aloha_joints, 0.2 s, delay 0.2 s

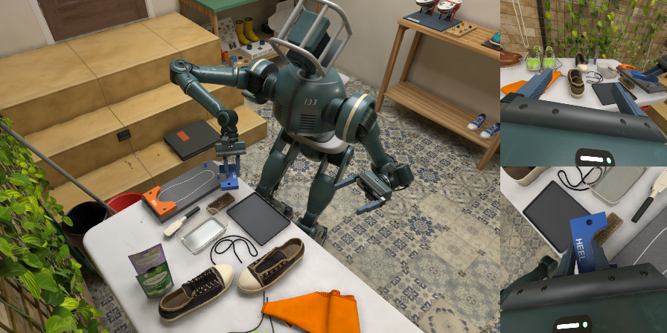R joints 107 51 -111 136 -117 50 51, 398 -81 847, 43 42 -80, 71 -70 0, 30. L joints -26 18 58 142 101 -64 136, 326 337 939, 88 -47 -7, -48 -87 -10, 110. Torso joints 253. Base. Camera 1055 516 1759, -56 -44 -70, -61 79 -1
[-0.461, 0.310, 1.016, 2.473, 1.771, -1.113, 2.366, 1.00, 1.859, 0.884, -1.939, 2.369, -2.050, 0.874, 0.894, 0.27, 0.253, 0.000, 0.000, 0.000]

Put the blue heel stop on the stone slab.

[-0.462, 0.311, 1.016, 2.475, 1.770, -1.112, 2.368, 1.00, 1.978, 1.259, -2.062, 2.326, -1.464, 0.774, -0.162, 0.00, 0.253, 0.000, 0.000, 0.000]
